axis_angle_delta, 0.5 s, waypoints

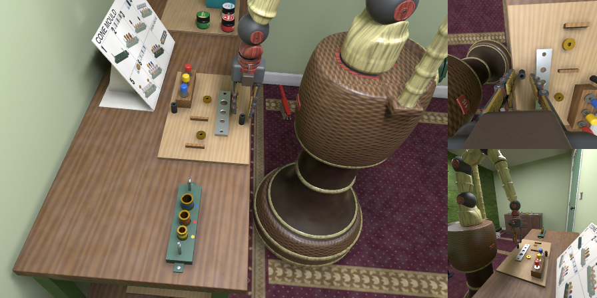R 398 86 83, 0 1 -100, 100 -5 0, 35. Base. Camera 487 881 835, -3 -64 -77, -100 -1 5

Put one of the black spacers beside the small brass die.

position: -0.1 -0.4 -2.1; rotation: -0.60 -0.78 -0.16 0.3
base: 0.0 0.0 0.0
